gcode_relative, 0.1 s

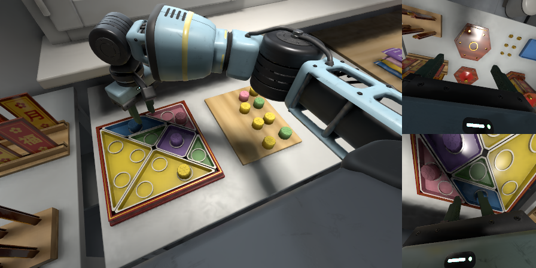R 585 -14 72, 0 0 -100, -51 86 0, 39. L 405 561 307, 0 0 -100, 0 100 0, 110. Base. Head -23 55. Camera 211 -27 456, 53 -22 -82, -39 -92 0

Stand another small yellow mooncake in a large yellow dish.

T1 G91 G1 X-4.8 Y-26.9 Z0.8 A0.0 B0.0 C0.0 S42.0
